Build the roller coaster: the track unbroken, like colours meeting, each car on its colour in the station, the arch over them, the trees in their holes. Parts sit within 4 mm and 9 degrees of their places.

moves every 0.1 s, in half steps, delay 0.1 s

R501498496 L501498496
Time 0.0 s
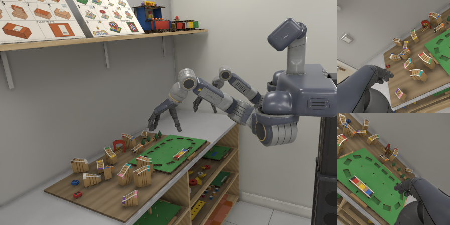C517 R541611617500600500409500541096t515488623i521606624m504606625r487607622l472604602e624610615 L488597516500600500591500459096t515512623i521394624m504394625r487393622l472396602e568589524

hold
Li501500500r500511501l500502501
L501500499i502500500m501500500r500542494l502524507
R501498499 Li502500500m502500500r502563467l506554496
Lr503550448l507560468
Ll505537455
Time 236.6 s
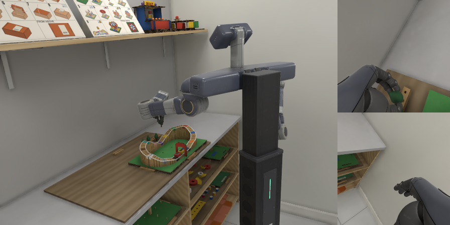C517 R656640680500600500510500599096t515488623i521606624m504606625r487607622l472604602e642649609 L474647690500600501536501407019t515470624i524436626m506437625r490457556l478458551e462596590

L570470425500526497500e471496455
L574488421500526497500e475506453
L574502421500526497500e482514460
L571524424499524499500e487524461
L564544431499522499500e493532466
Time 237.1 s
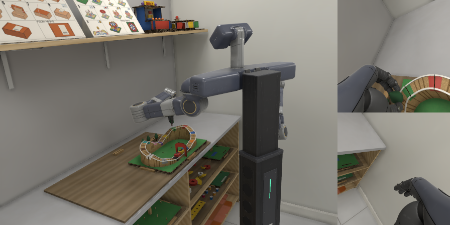C517 R656640680500600500510500599096t515488623i521606624m504606625r487607622l472604602e642649609 L493642670501600502512501401019t515470624i524436626m506437625r490457556l478458551e454595577

L551564446500520497500e500538473
L535576464500518497500i498507497
L520572478
L511558488500504500500
L503540494500502500500
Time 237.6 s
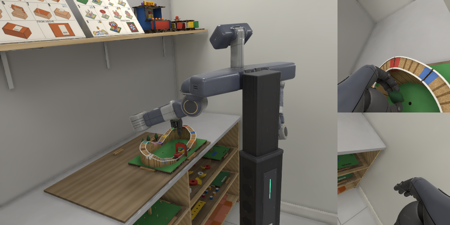C517 R656640680501600500510500599096t515488623i521606624m504606625r487607622l472604602e642649609 L504660659502600501498501400019t515470624i523436625m506437625r490457556l478458551e454606569

L500524497
L500510497
hold
hold
L501502499501500501500
L501504499
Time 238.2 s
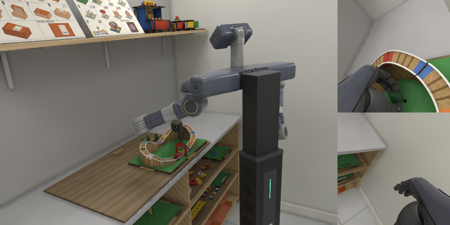C517 R656640680500600500510500599096t515488623i521606624m504606625r487607622l472604602e642649609 L504665659502600501497501400019t515470624i523436625m506437625r490457556l478458551e455610568

L501506499
L500510497
L500510497e500498503
L500508497
L500506497
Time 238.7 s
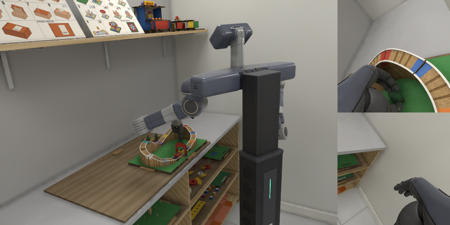C517 R656640680500600500510500599096t515488623i521606624m504606625r487607622l472604602e642649609 L504667659502600501497502400019t515470624i523436625m506437625r490457556l478458551e456611568

L500506497
hold
hold
hold
L500504497
L500510497
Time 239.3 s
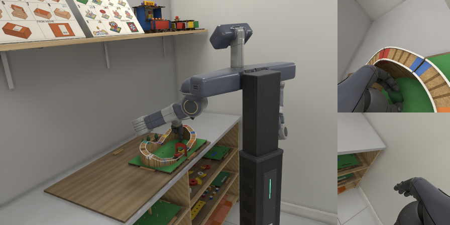C517 R656640680500600500510500599096t515488623i521606624m504606625r487607622l472604602e642649609 L504668659502600502497502400019t515470624i523436625m506437625r490457556l478458551e456611568

L500510497
L500508497t501490497i499505498m500504498
Lt500497499i500502499m500502499
Lt500501500i500499500m500499500
Lt500502500i500498500m500498500
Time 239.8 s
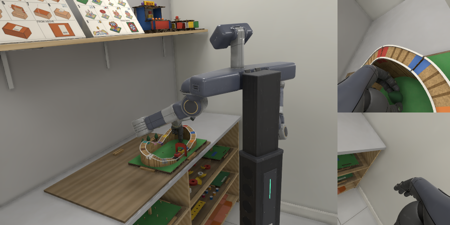C517 R656640680500600500510500599096t515488623i521606624m504606625r487607622l472604602e642649609 L504670659502600502497502400019t515471624i523436625m506437625r490457556l478458551e456612568

Lt500503500i500497500m500496500
L501500499
L501496499t500504500i500496500m500495500
L500484497t500504500m500495500r500500503l500500503
L500468497t501504500i500496500m500495500r500502506l501502505
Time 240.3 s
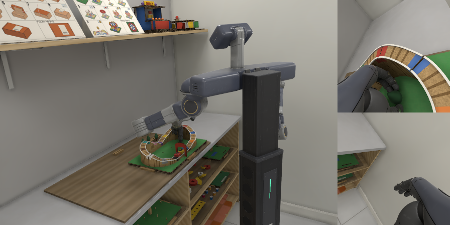C517 R656640680500600500510500599096t515488623i521606624m504606625r487607622l472604602e642649609 L504670659502600501497502400028t514475624i523432625m506432625r490457556l478458551e456612568

L499450499500502503500t501505500i500495500m500495500r500504505l501503506
L496432502500504503500r500502505e486458512
L485418508500512506500t500502500i500498500r500501504l500500502e484438515
L467414519501522511500i500499500r500499503l500500502
L442436534501528514500r500500502
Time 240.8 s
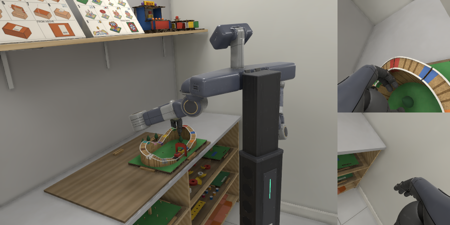C517 R656640680500600500510500599096t515488623i521606624m504606625r487607622l472604602e642649609 L502655660499600502493502400040t515481624i523426625m506426625r490460564l478461558e453603570

L423468547501530514500
L414494551504532514500
L411512552505532515500
L412526550505530515500e511514518
L418530547506530514500e516518527
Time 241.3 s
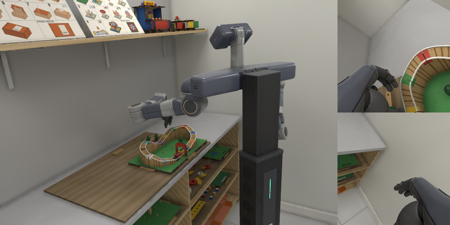C517 R656640680500600500510500599096t515488623i521606624m504606625r487607622l472604602e642649609 L482648673486599506465500406040t515481624i523425625m506425625r490460566l478461559e452596573

L430530539506524511500
L444532530505516510500
L461530519503510505500
L479524511
L492512503
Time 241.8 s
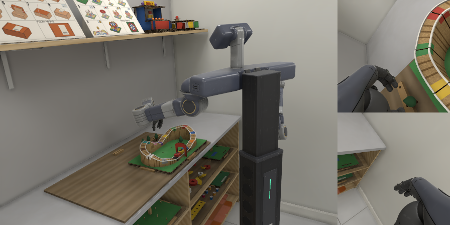C517 R656640680501600500510500599096t515488623i521606624m504606625r487607622l472604602e642649609 L464656684480597512448500415040t515481624i523425625m506425625r490460566l478461559e457601579

hold
L500500497500500503500
hold
L500498497
L500498497
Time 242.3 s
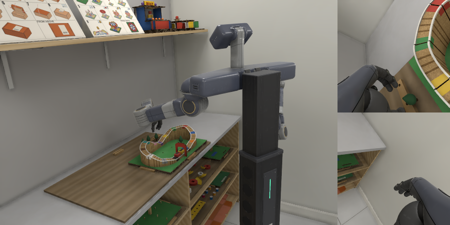C517 R656640680500600500510500599096t515488623i521606624m504606625r487607622l472604602e642649609 L463658685479597513447500415040t515481624i523425625m506425625r490460566l478461559e458602580

L500508497
L500518497
L500530497
L501538499
L501540499e510516504
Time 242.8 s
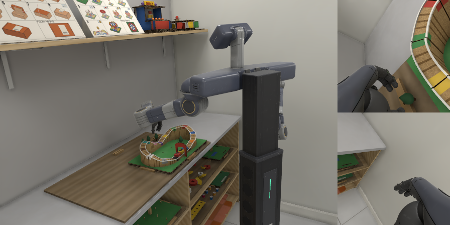C517 R656640680500600500510500599096t515488623i521606624m504606625r487607622l472604602e642649609 L463662685479597513448500415040t515481624i523425625m506425625r490460566l478461559e459605580

L500536497t500496500i500502500m500504500e509514505
L501526496t500488500i500510500m500511500e507512504
L501516499m500511500
Lt500490500i500510500m500511500
L500500497t500502500i500505501m501500500
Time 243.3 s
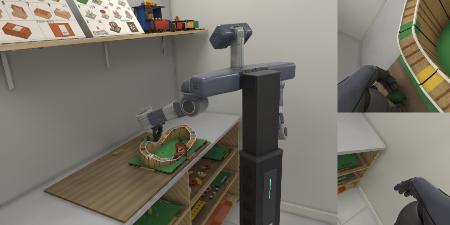C517 R656640680500600500510500599096t515488623i521606624m504606625r487607622l472604602e642649609 L463671685479597513447500415023t515472624i523433625m506434625r490460566l478461559e461608581

Lt500496499i500499500m500501499l501500500
Lt501489497i500500499m500503498r500500497l501500498
Lt501490497i500499499
Lt501490497i499504499m500506498r500500497l501500497
Lt501492498i499505499r500500497
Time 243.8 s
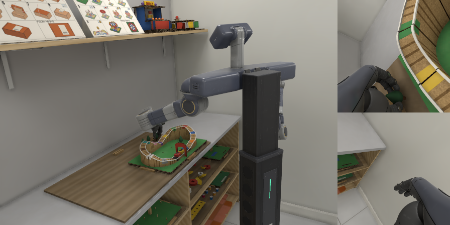C517 R656640680500600500510500599096t515488623i521606624m504606625r487607622l472604602e642649609 L463671685479597513447500415020t515469624i524434625m506435625r490460564l479461558e461608581

L500496497m500507498l501500498
L500492497t500491498r500500497l500500498
L500484497l500500498
L501470499r500499497l500500498
L501462499t500490497l500499498
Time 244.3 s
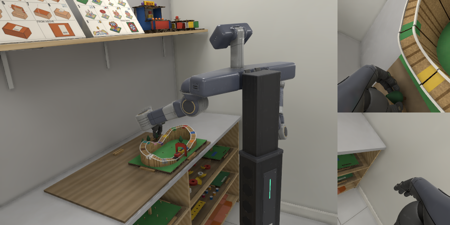C517 R656640680500600500510500599096t515488623i521606624m504606625r487607622l472604602e642649609 L463670685479597513447499415020t516470624i523435625m506436625r490460560l479461554e460608581

L500474497r500499498
hold
L501498499t500489497r500499499l500499499
Li499505499
L500496497m500507497r500499499l500499499
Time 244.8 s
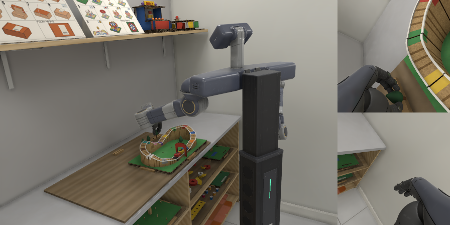C517 R656640680500600500510500599096t515488623i521606624m504606625r487607622l472604602e642649609 L463665685479597513448500415019t515470624i523435625m506436625r490459557l478459552e459606581

L501480496501498499500t501488497r499499499
L504462493501494499500r499499499
L512448481500488500500r500499499e479466481
L519444466500482500500e471458469
L534452444500476500500t501487496e469462454
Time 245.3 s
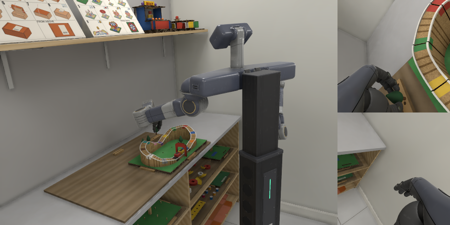C517 R656640680501600500510500599096t515488623i521606624m504606625r487607622l472604602e642649609 L464658683478597512452500412019t515470624i523435625m507436625r490458556l478458551e456602578

L547466427501472499500e472472445
L552484418500470497500e477482445
L554500416500470497500e485496451
L556512416500470497500e492512461
L555520418500470497500
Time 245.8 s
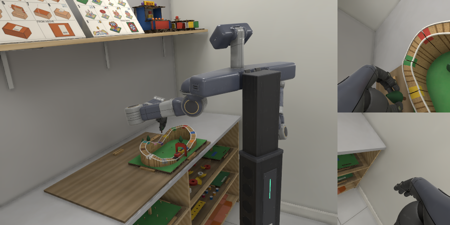C517 R656640680500600500510500599096t515488623i521606624m504606625r487607622l472604602e642649609 L476650664477597507475501403019t516470624i523435625m507436625r490457556l478458551e449595563

L550530427500474497500
L543538437499480499500
L531542453500488500500
L518540471500494500500e508526488
L509532484
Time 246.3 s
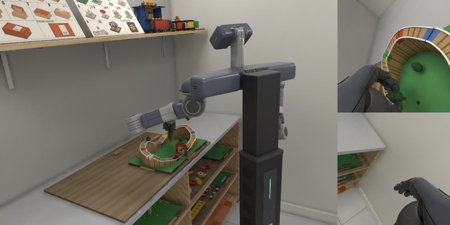C517 R656640680500600500510500599096t515488623i521606624m504606625r487607622l472604602e642649610 L488659646477597503496502400019t516470624i523435625m507436625r490457556l478458551e450606555

L504522493
L500512497
hold
hold
hold
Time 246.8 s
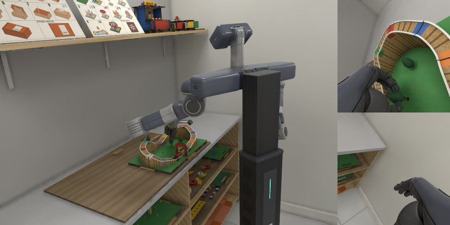C517 R656640680500600500510500599096t515488623i521606624m504606625r487607622l472604602e642649609 L489665644477597502497502400019t516470624i523435625m507436625r490457556l478458551e451608554

L500500497500500497500
L500504497500500494500
L500508497
L500510497
L499510499
L500508500
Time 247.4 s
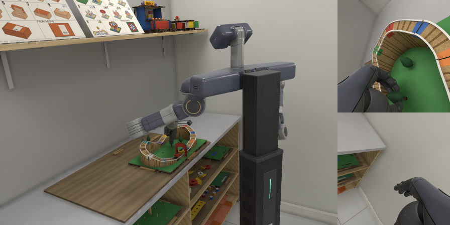C517 R656640680500600500510500599096t515488623i521606624m504606625r487607622l472604602e642649609 L489666643479598502497501400019t516470624i523435625m507436625r490457556l478458551e451609553

L501506499
L501504499
L500502497t500488497i500506498m499508497
hold
L501500499
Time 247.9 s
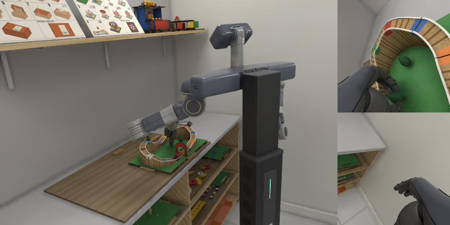C517 R656640680500600500510500599096t515488623i521606624m504606625r487607622l472604602e642649609 L489668644479598502497501400019t516470624i523435625m506436625r490457556l478458551e452610553

hold
hold
hold
L500504497
L500510497
L500510497
